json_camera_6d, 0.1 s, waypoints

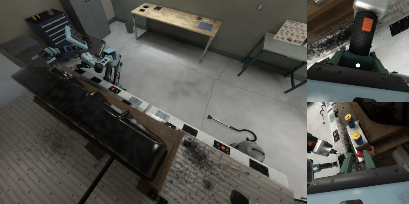R -1239 -452 1427, 59 71 38, -66 70 -28, 32. L -969 -514 1520, -30 57 77, -34 -81 48, 70. Base. Camera 1383, 1 -50 -87
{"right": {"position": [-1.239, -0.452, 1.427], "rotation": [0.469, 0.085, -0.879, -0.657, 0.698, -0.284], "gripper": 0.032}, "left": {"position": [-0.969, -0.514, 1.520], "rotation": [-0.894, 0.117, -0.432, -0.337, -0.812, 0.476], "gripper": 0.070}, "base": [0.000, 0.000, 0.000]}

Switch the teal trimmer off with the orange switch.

{"right": {"position": [-1.233, -0.471, 1.428], "rotation": [0.371, 0.266, -0.890, -0.781, 0.608, -0.144], "gripper": 0.032}, "left": {"position": [-0.969, -0.518, 1.517], "rotation": [-0.891, 0.113, -0.441, -0.339, -0.811, 0.477], "gripper": 0.060}, "base": [0.000, 0.000, 0.000]}
